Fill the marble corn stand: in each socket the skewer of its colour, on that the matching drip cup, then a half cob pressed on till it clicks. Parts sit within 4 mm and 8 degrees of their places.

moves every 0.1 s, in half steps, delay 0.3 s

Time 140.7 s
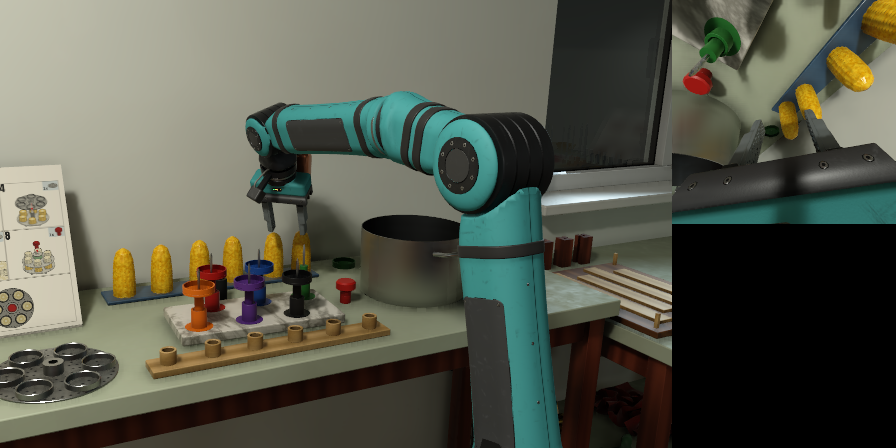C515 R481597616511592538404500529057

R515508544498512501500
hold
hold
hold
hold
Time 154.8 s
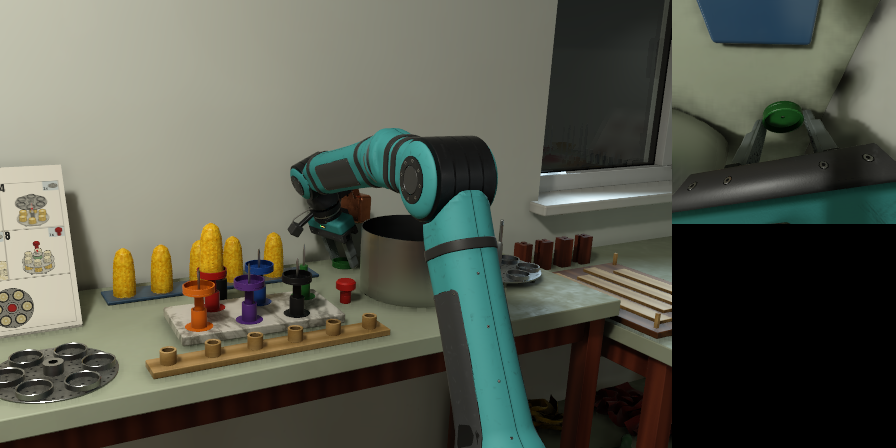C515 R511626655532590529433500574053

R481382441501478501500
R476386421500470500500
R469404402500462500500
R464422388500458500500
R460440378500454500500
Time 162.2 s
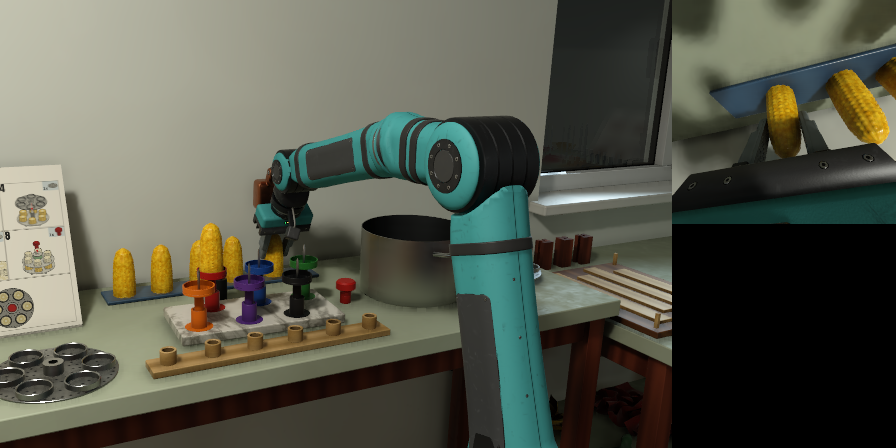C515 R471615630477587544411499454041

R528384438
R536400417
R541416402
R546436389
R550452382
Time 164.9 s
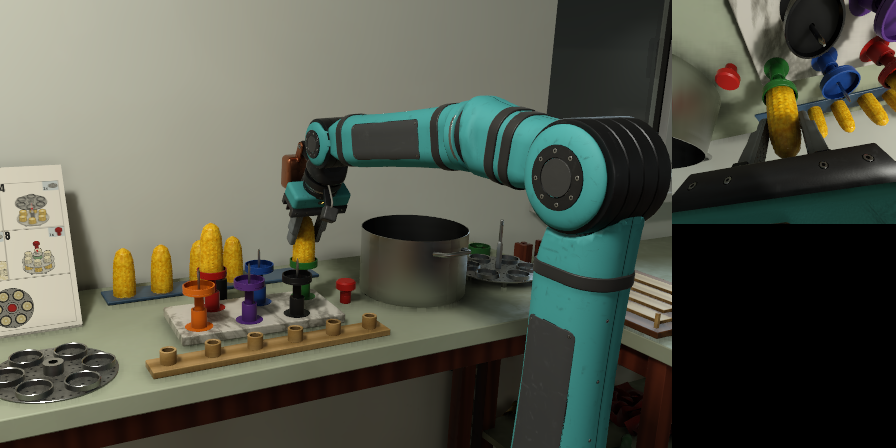C515 R488596589477586545411500454041

R499514502
R500500500
R500492500
R501488498
hold
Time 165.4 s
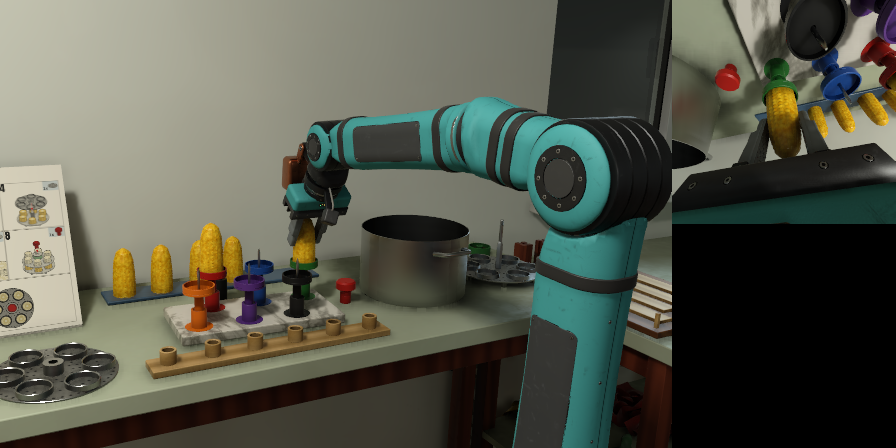C515 R489596589476586545411500454041

R502488496
hold
hold
hold
R501502498
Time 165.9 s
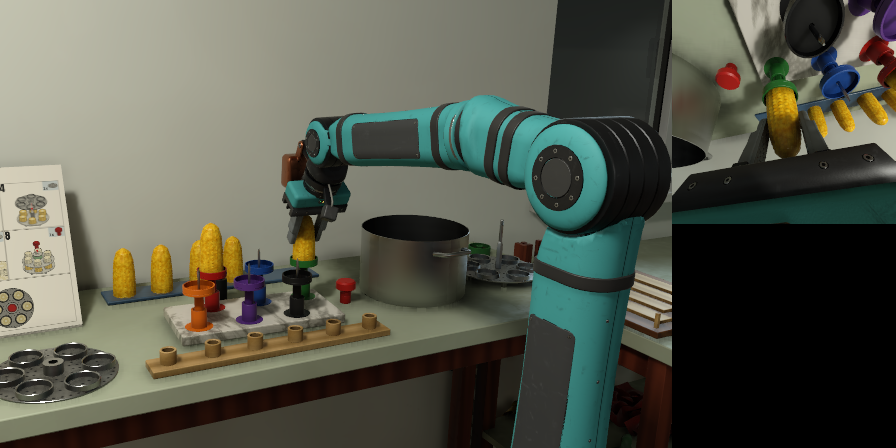C515 R489595589477587544411499454041

R501506498500500500515
R501506498
hold
R501500498
hold
hold
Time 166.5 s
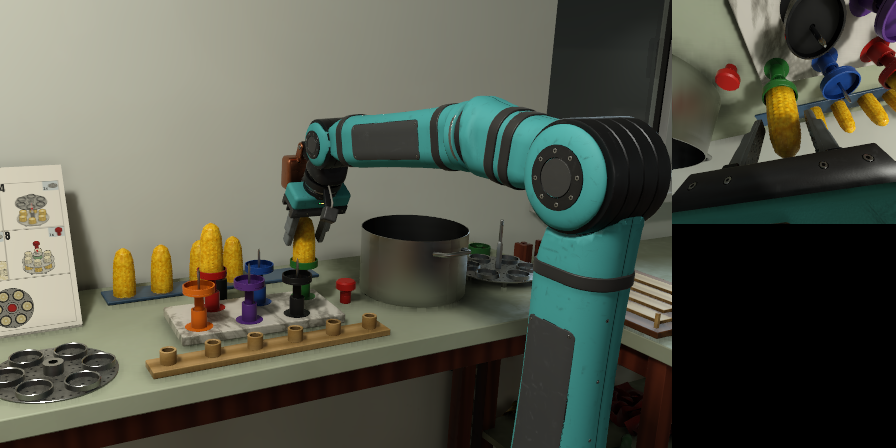C515 R489596589477587544411499454056

R505476489
R508452480
R502420479
R489406487
R459422519
R431454552
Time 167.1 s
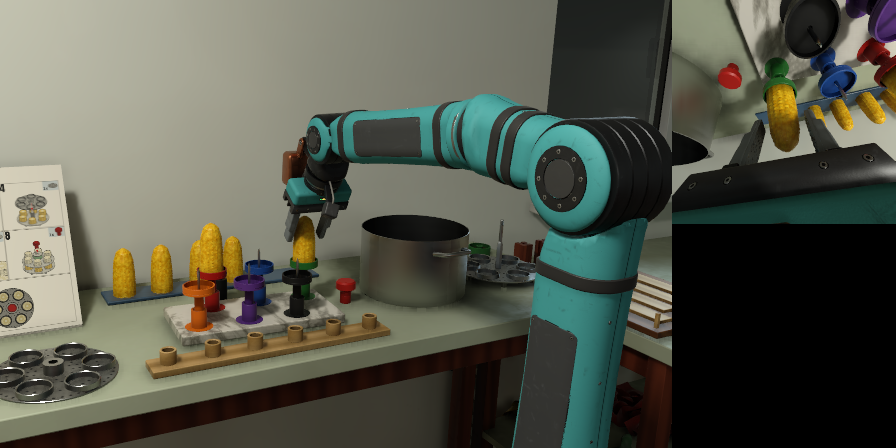C515 R489592588477587544411499454056

R411484578
R402502589
R401508588
R401514588
R402524587
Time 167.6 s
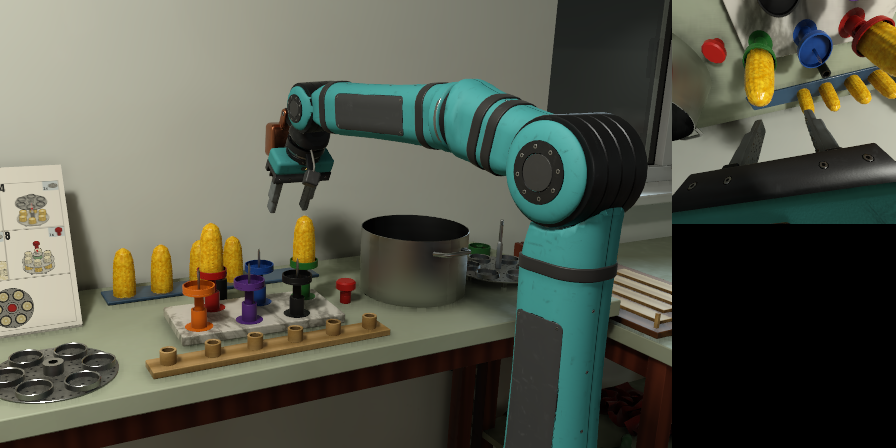C515 R479581595477587544411500454056

R404536586
R415554578
R428570566
R450572544
R472564524
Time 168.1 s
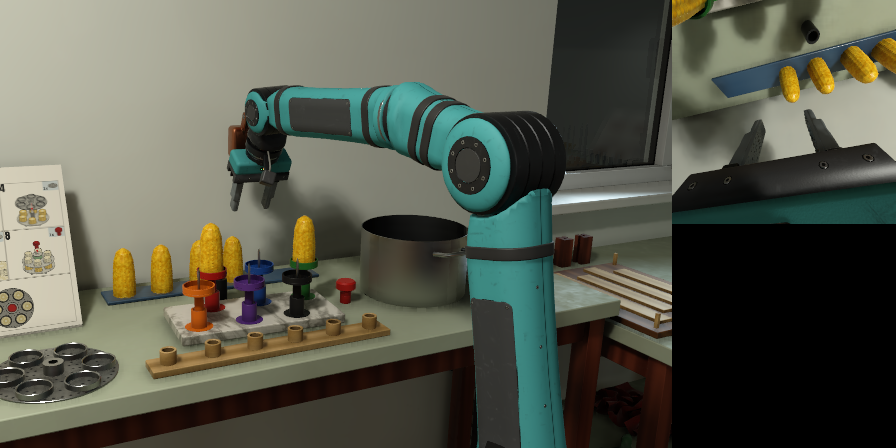C515 R459586612477587544411500455056

R488540510
hold
R500506500
hold
hold
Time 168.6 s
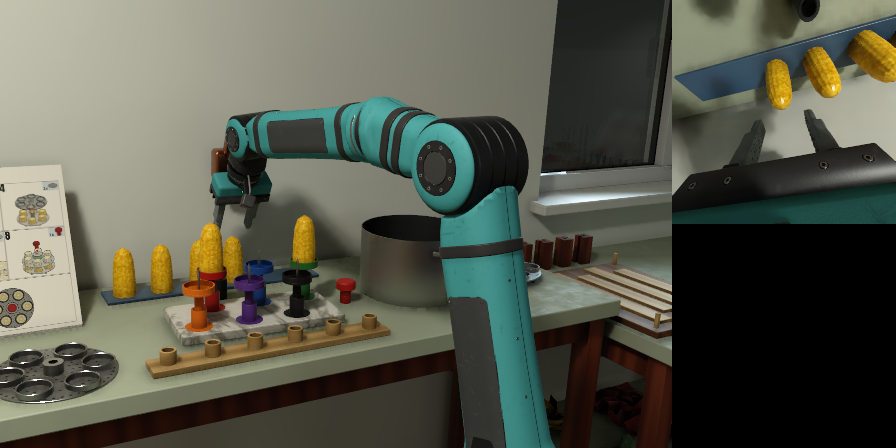C515 R451598620477587544411500454056

R501498498
R501510498
R501530498
R501556498
R501576498
R501578498
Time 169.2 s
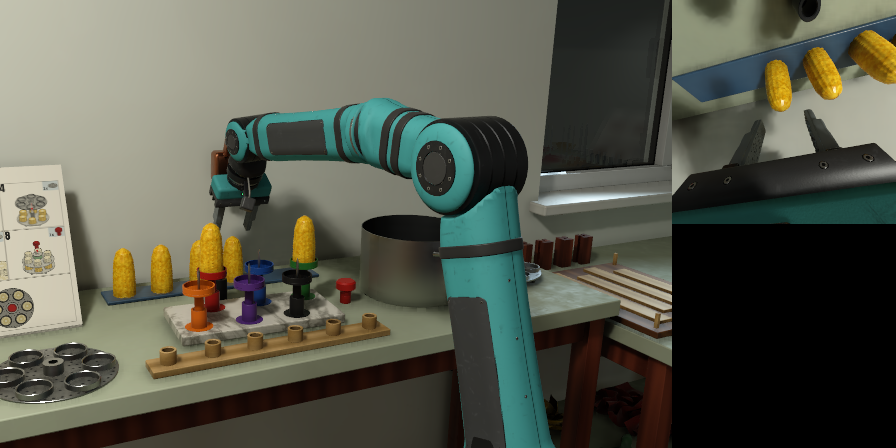C515 R450599620477587544411500454056

R503564499
R503542499
R503522499
R501510498500500500475
hold
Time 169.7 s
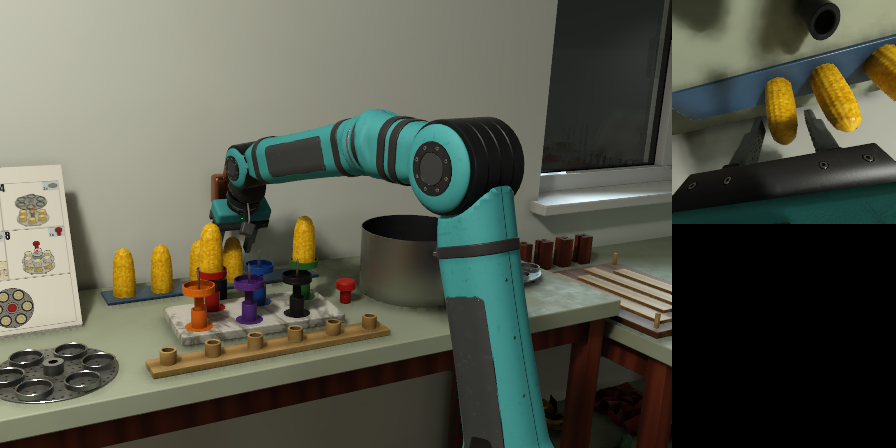C515 R450613620477587544411500454056

hold
hold
R501486498
R502468496
R505438491
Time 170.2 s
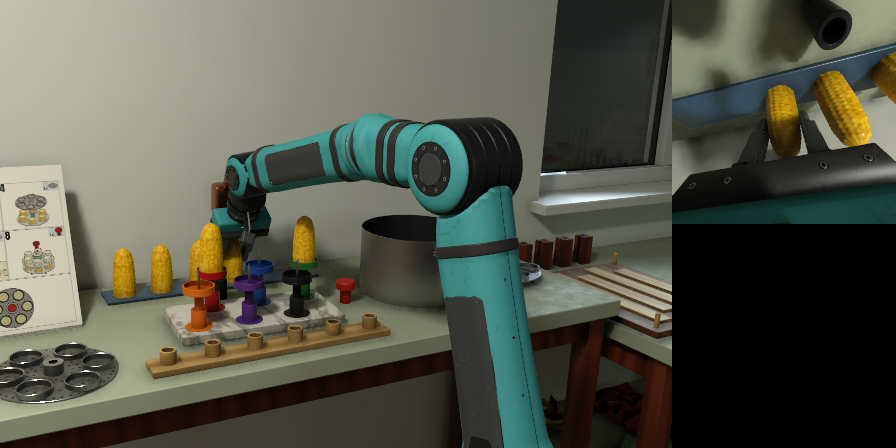C515 R450616620477587544411500454041

R510408480
R516390465
R525384447
R532394429
R540408413
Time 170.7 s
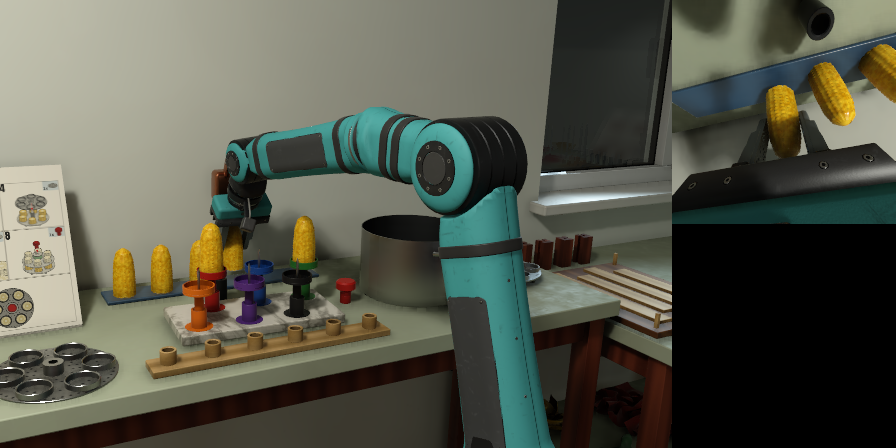C515 R451607619477587544411500454041

R546426398
R549444388
R551458383
R552472381
R549484392
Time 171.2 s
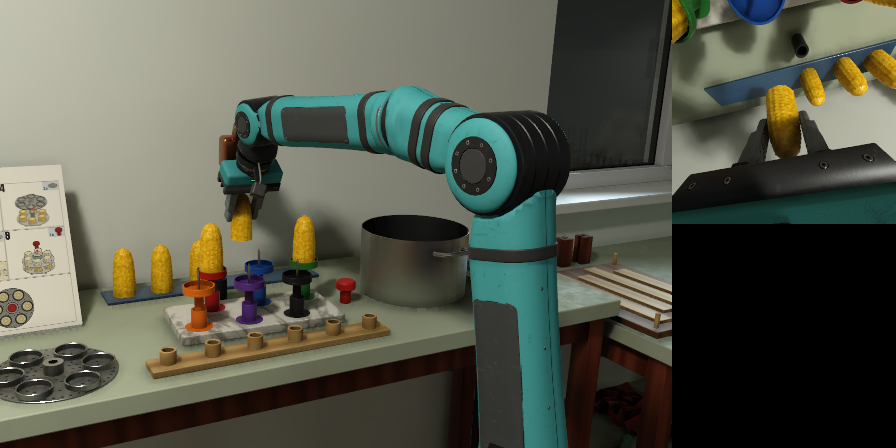C515 R458588603477587544411500454041

R539490412
R527496439
hold
R508498484
hold
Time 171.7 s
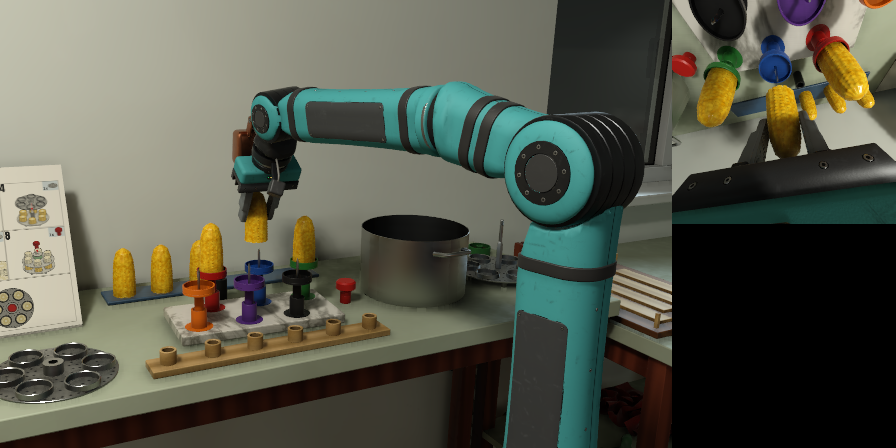C515 R467584582477586545411500454041

hold
hold
R501508498
R501522498
R501540498
R503550499
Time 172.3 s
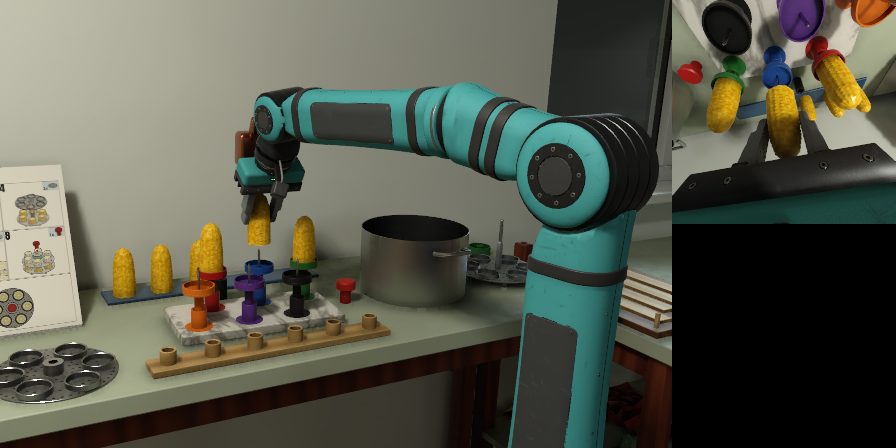C515 R468584580477587544411500454041

R503552499
R503548499
R500544500
R500540500
R499532502
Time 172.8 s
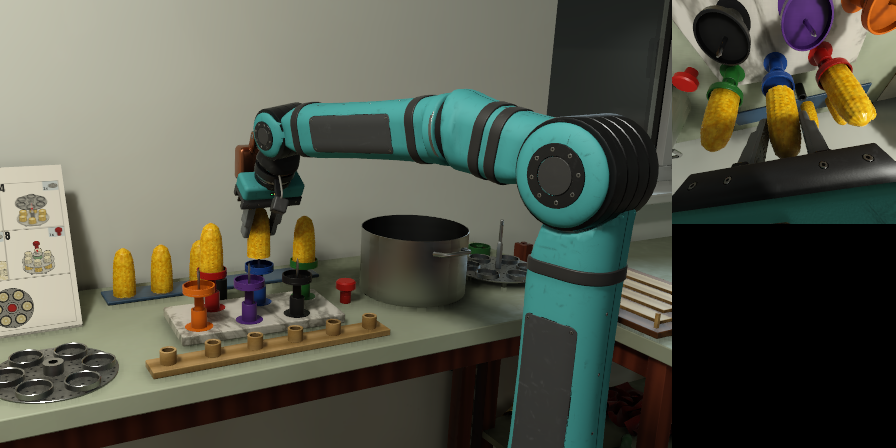C515 R468591580477587544411500454041

R500528500
R499528502
hold
R499514502
R500500500
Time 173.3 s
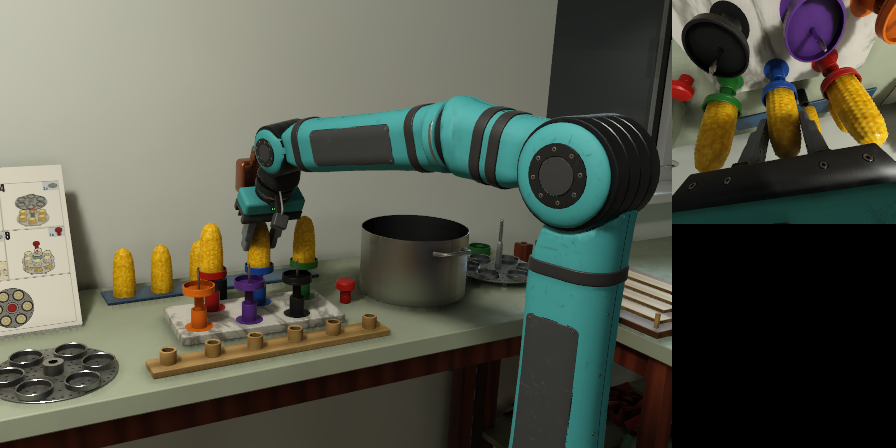C515 R468596580476586545411499454041

R500492500
R503488499
R504488497
hold
hold
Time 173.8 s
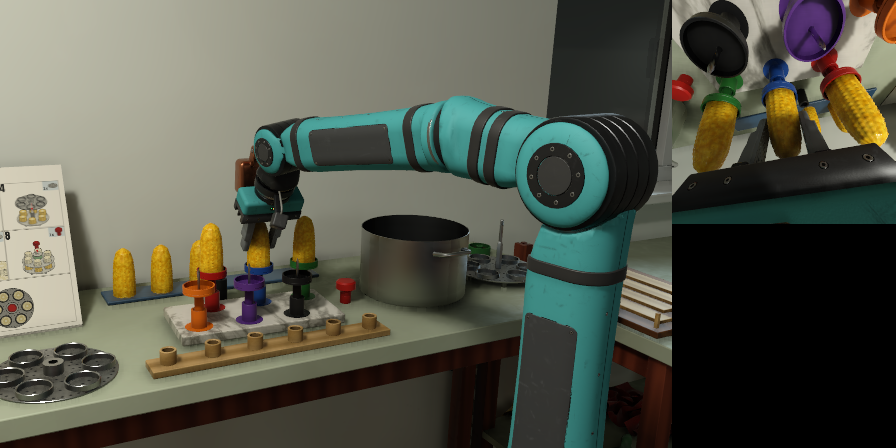C515 R468596580477586545411499454041

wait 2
R501500498
R501504498501500498515
R501506498
hold
R503500499500500500500
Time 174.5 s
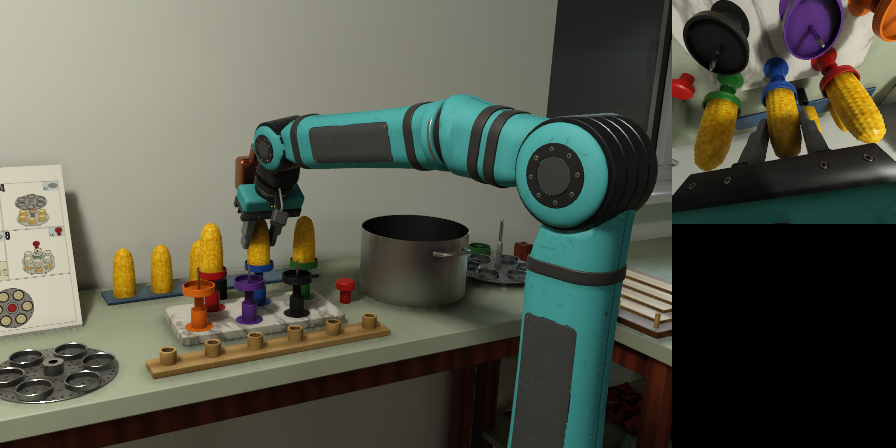C515 R468595580477587544411499454041

hold
hold
hold
R505476489
R508450480
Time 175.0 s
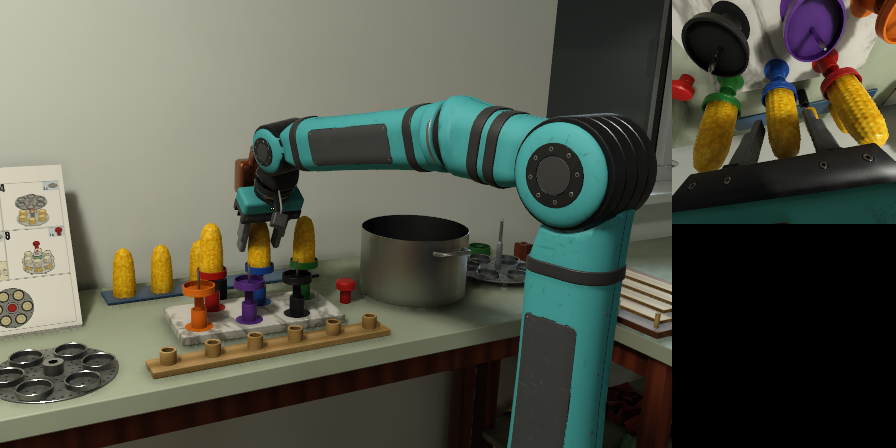C515 R468596580477587545411500454056

R504416471
R490398472
R456406493
R423430519
R395462543
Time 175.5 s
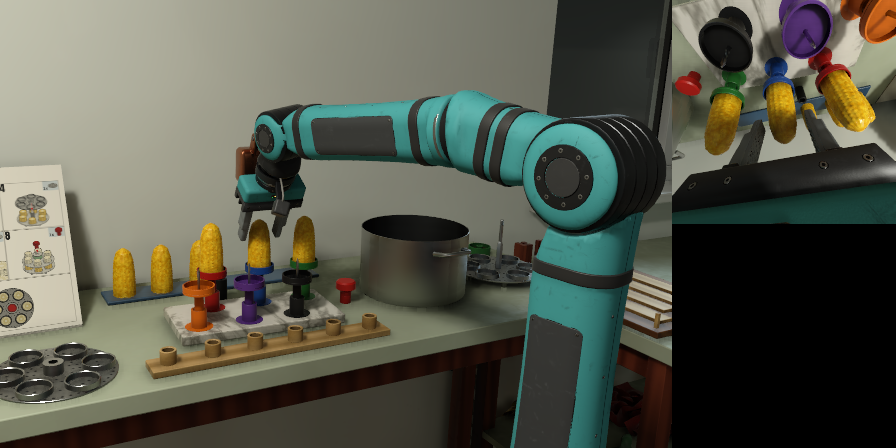C515 R469589577477587545411500454056

R383484557
R379494561
R379496564
R380502564
R382510563
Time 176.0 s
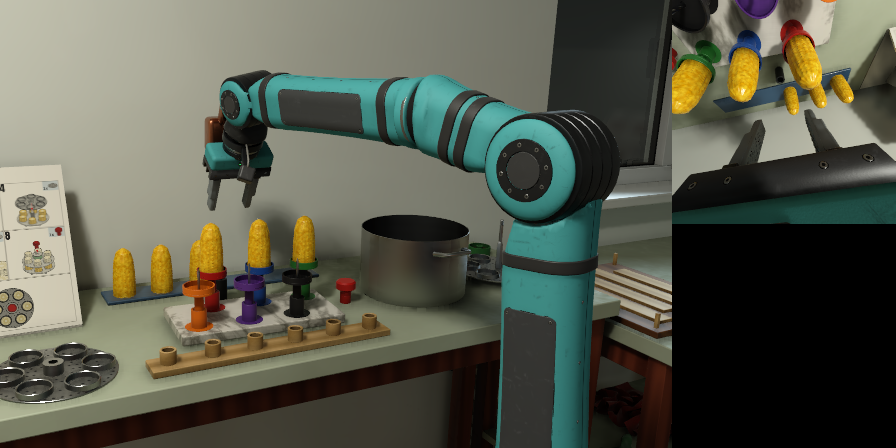C515 R452578582478587544411500455056

R388528561
R398550555
R416576545
R438594533
R465592520
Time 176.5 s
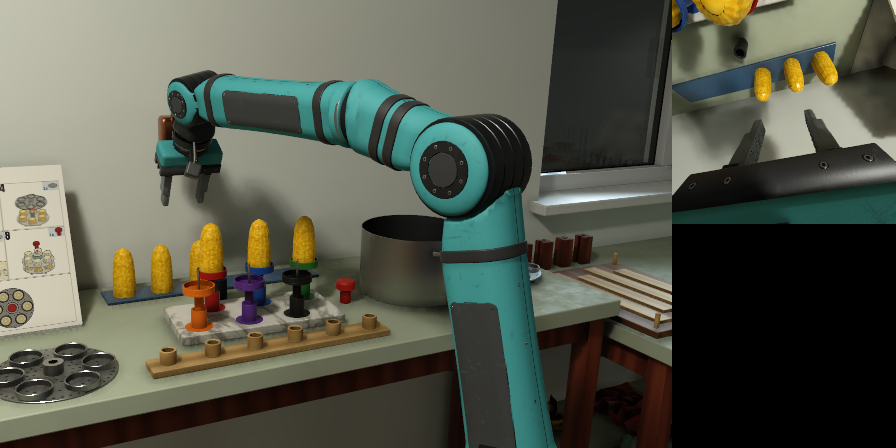C515 R428580595478587544411500455056

R482576509
R495546502
hold
R503506499
hold
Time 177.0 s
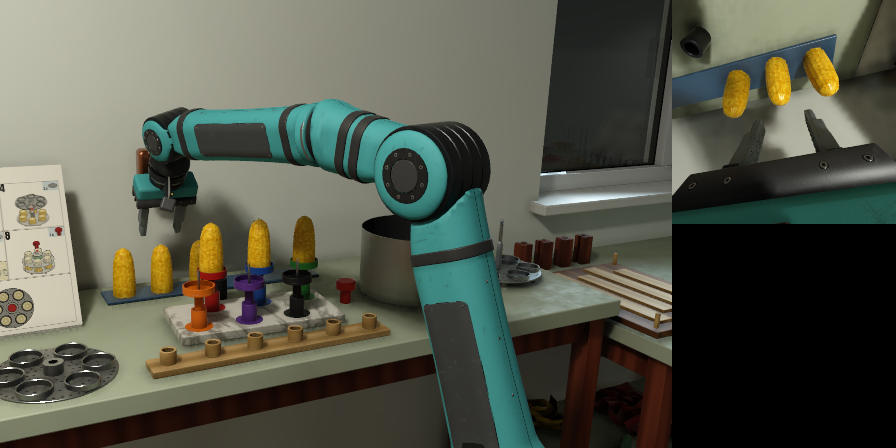C515 R417597601477587545411500455056

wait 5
R504496502
hold
hold
R503520499
R503544499
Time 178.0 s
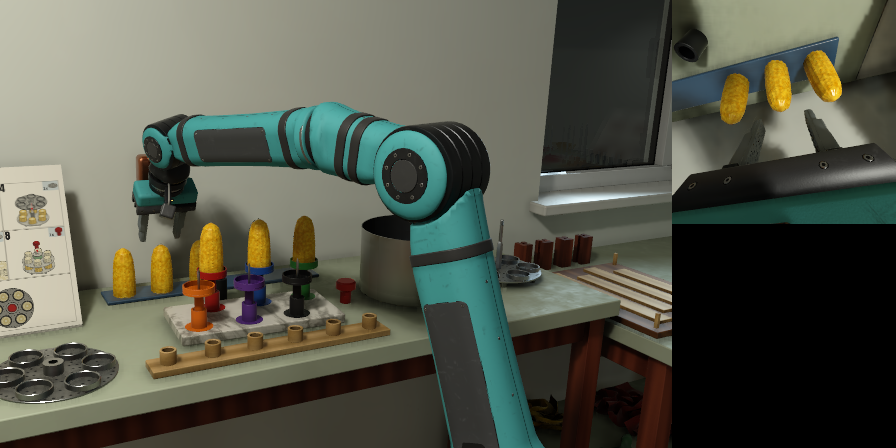C515 R417599601477587545411500454056

R503570499
R503580499
R503572499
R503554499
R504532497
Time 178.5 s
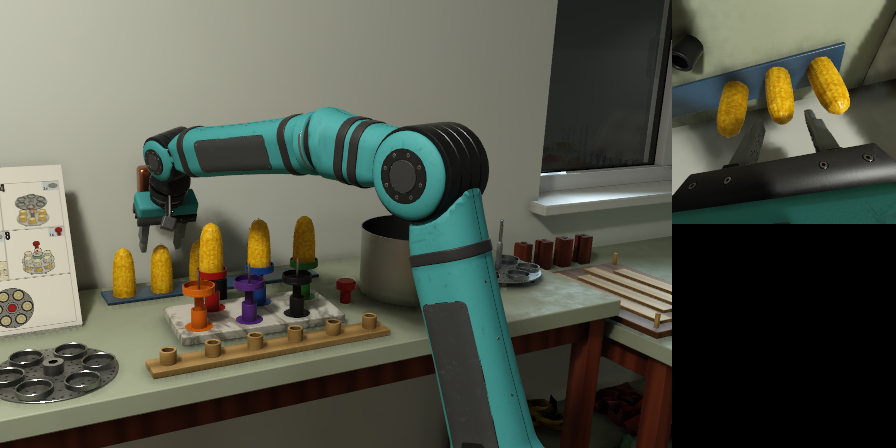C515 R417606601477587545411500454056

R503514499500500500474
R503506499
hold
R503500499
R503496499
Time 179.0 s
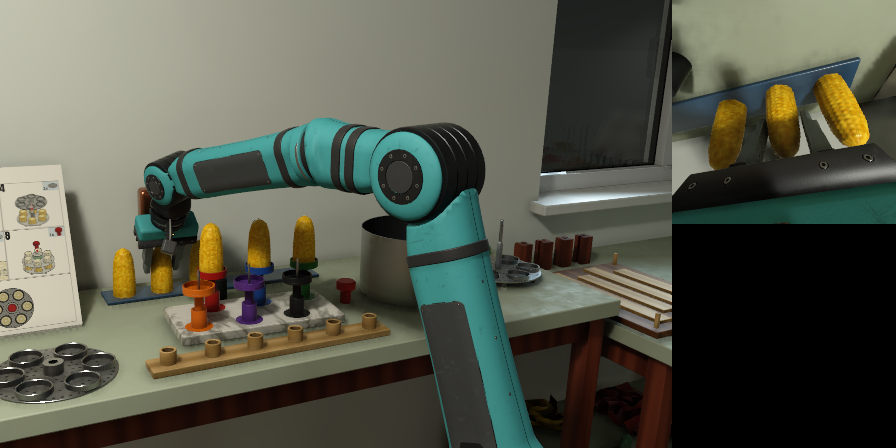C515 R418615601477587545411500454041

R503478499
R504452497
R507414490
R511384483
R518368469
R525364456
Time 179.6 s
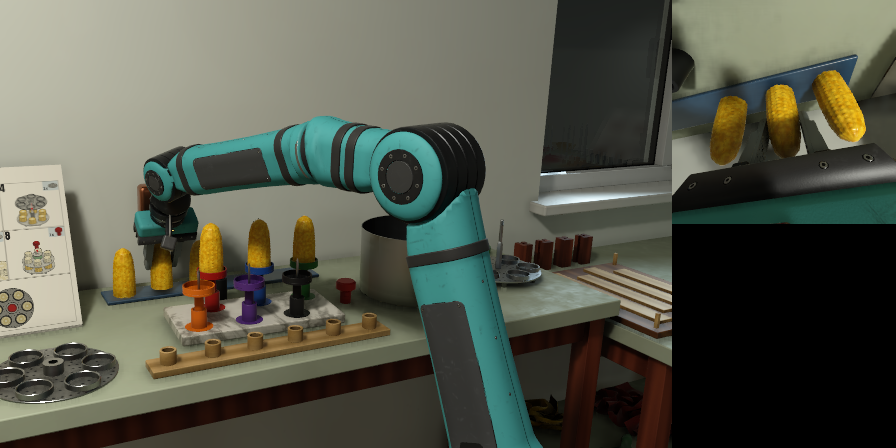C515 R418612601478587544411500454041

R534372439
R544386424
R552406408
R559426393
R564446384
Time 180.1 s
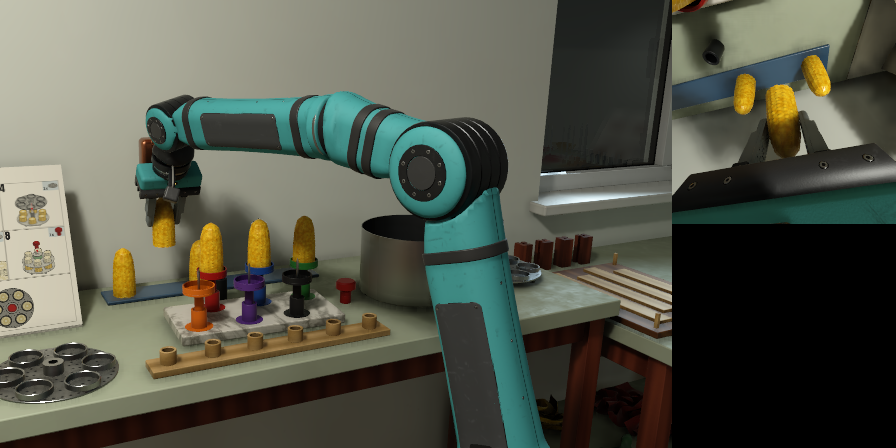C515 R421588594477587545411500454041

R566462376
R568480375
R569494374
R567514377
R562528383
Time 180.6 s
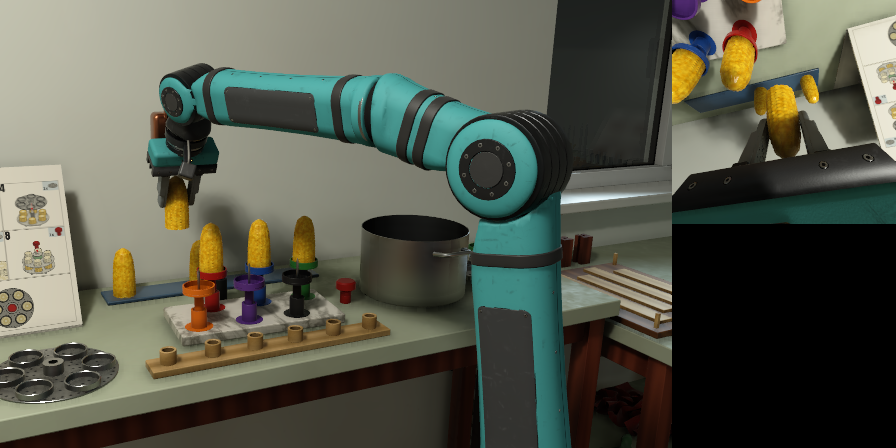C515 R433575572477586545411500454041

R547544412
R532548442
R516538472
hold
hold
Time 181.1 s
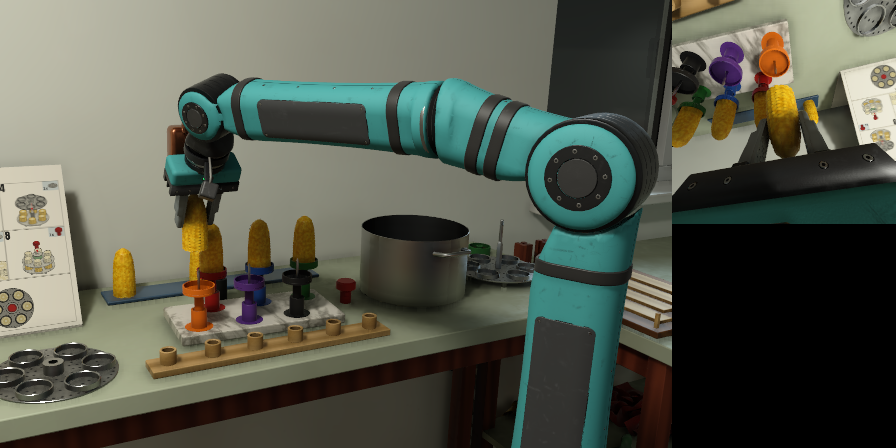C515 R444580550477586545411500454041

hold
hold
R503508499
R503520499
R503538499
R501548498
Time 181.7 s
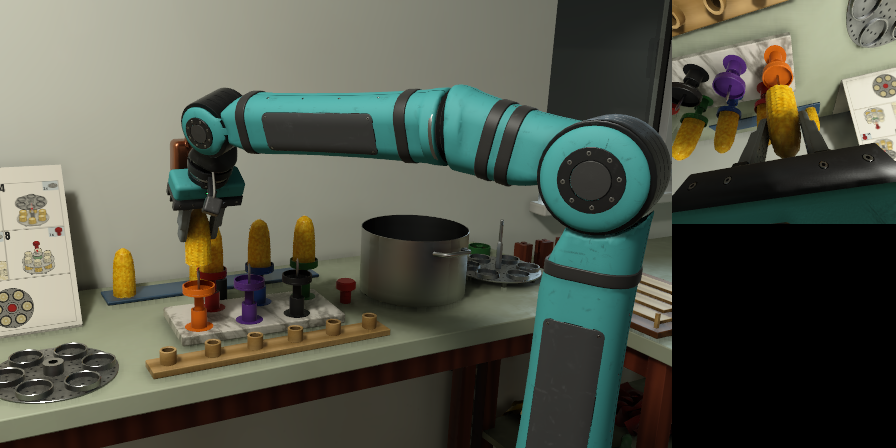C515 R446584548477587544411500454041

R501550498
R501546498
R503542499
R502538501
R502532501
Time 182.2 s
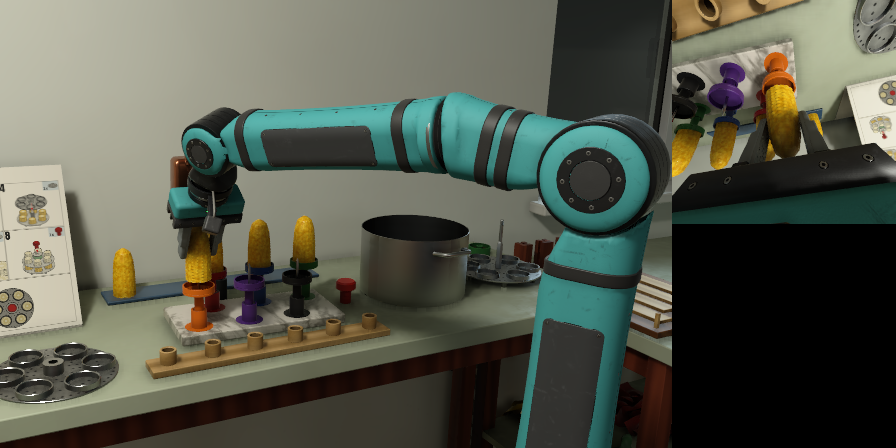C515 R445592548477587545411500455041

R502528501
hold
hold
R499514502
R500500500
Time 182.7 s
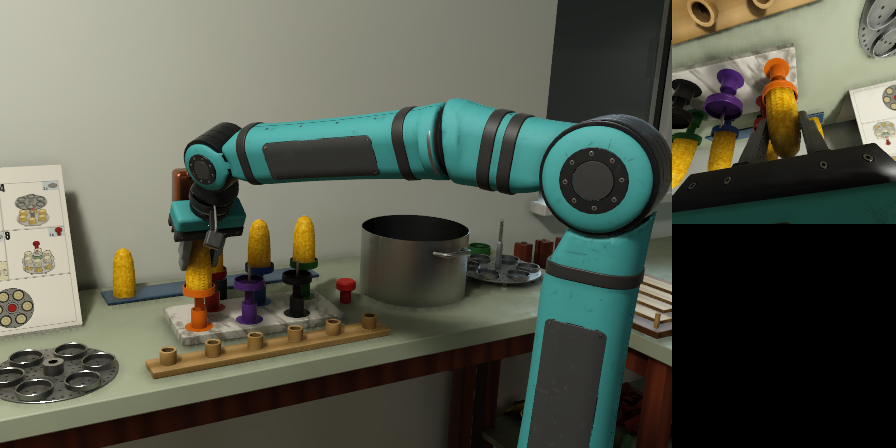C515 R446596547476586545411500454041

R500492500
R501488498
R503488499
R504488497
hold
hold
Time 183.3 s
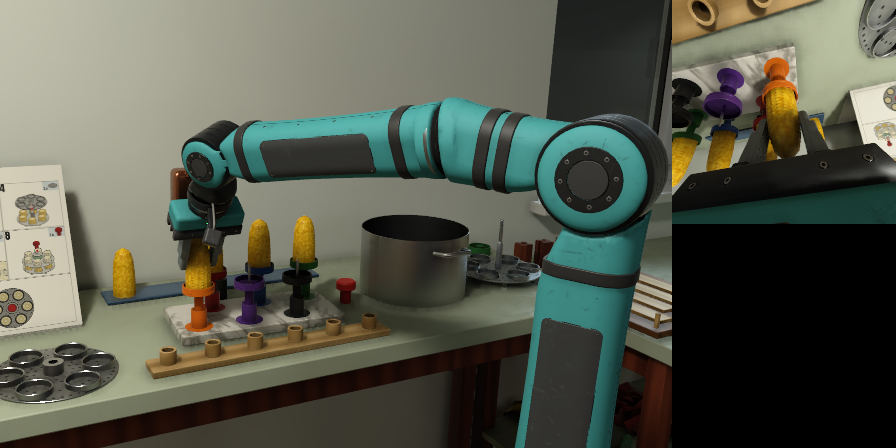C515 R445596548478587544411500454041

hold
R503500499
R503506499500500500516
hold
hold
hold
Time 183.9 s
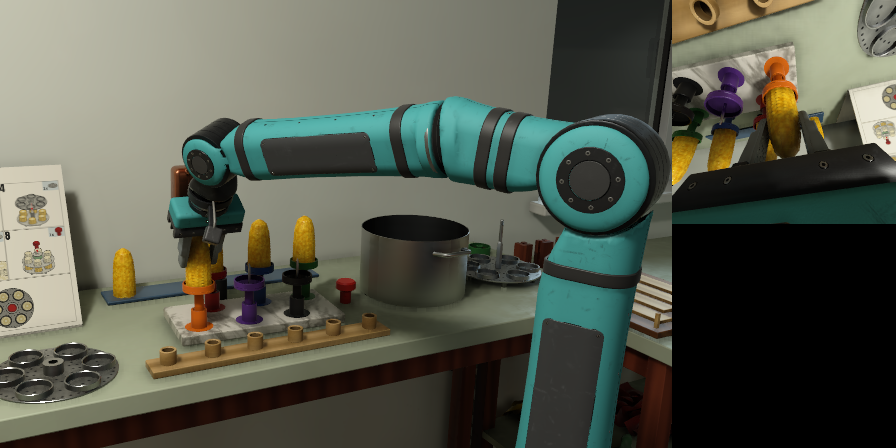C515 R446595548477587545411500454041

hold
hold
R502494496
R506474488
R510450480
R504420484
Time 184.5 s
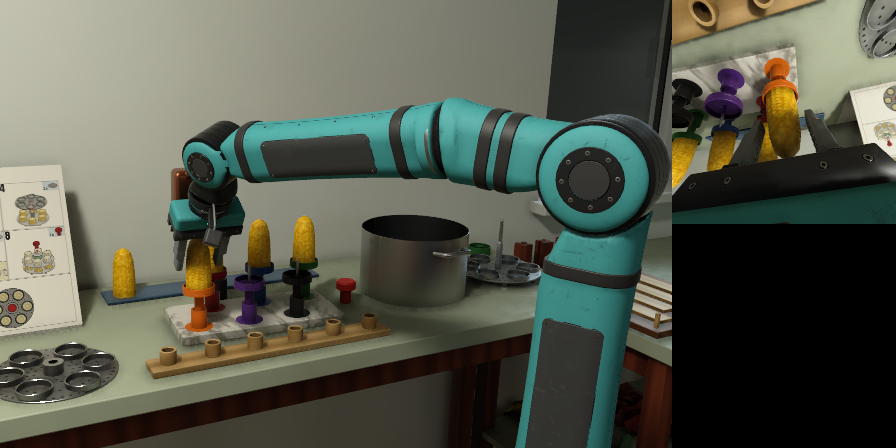C515 R446596548477587544411500454057

R487408498
R459426533
R433456565
R415484591
R407494603
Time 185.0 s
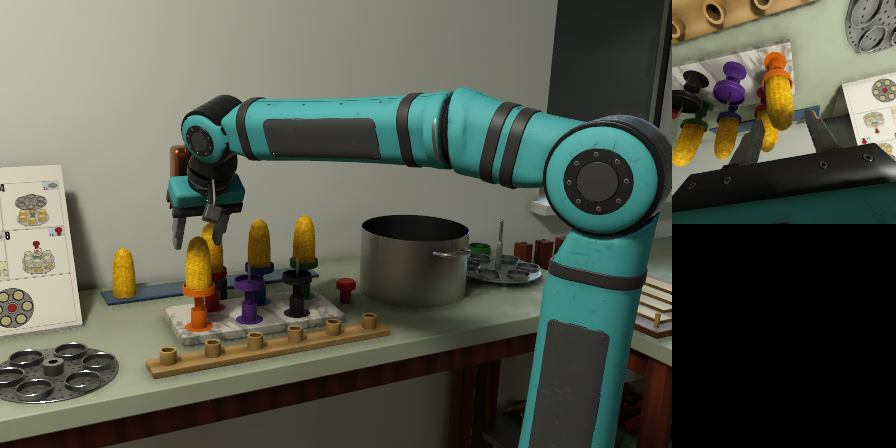C515 R445584546477587545411500454057

R406498605
R406502605
R407506603
R407512603
R409522602
